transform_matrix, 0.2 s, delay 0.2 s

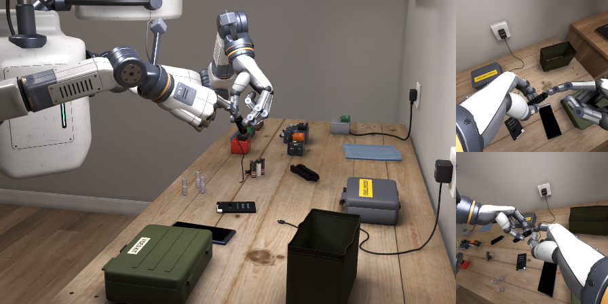R 348 267 274, -63 53 -56, 71 68 -16, 0, tips 33 78 94, 29 110 121, 5 40 64, -10 38 59, -22 37 54. L 360 351 256, 10 -51 -86, -74 -62 28, 11, tips 14 -32 124, 23 -57 125, 6 -58 125, -10 -42 56, -22 -42 51. Camera 1313 -270 504, -82 50 -27, 52 85 0
right matrix: -0.298 0.714 -0.633 0.348 0.502 0.681 0.532 0.267 0.812 -0.159 -0.562 0.274; gripper: 0.000; thumb: 0.033 0.078 0.094; index: 0.029 0.110 0.121; middle: 0.005 0.040 0.064; ring: -0.010 0.038 0.059; little: -0.022 0.037 0.054
left matrix: 0.667 -0.738 0.103 0.360 -0.603 -0.616 -0.507 0.351 0.437 0.276 -0.856 0.256; gripper: 0.011; thumb: 0.014 -0.032 0.124; index: 0.023 -0.057 0.125; middle: 0.006 -0.058 0.125; ring: -0.010 -0.042 0.056; little: -0.022 -0.042 0.051

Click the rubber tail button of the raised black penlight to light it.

right matrix: -0.299 0.714 -0.634 0.345 0.502 0.682 0.531 0.270 0.812 -0.160 -0.562 0.273; thumb: 0.033 0.078 0.095; ring: -0.010 0.037 0.059
left matrix: 0.667 -0.738 0.104 0.360 -0.603 -0.616 -0.507 0.351 0.438 0.276 -0.856 0.257; gripper: 0.001; thumb: 0.017 -0.057 0.114; index: 0.021 -0.046 0.120; middle: 0.005 -0.047 0.120; ring: -0.011 -0.042 0.056; little: -0.021 -0.042 0.051
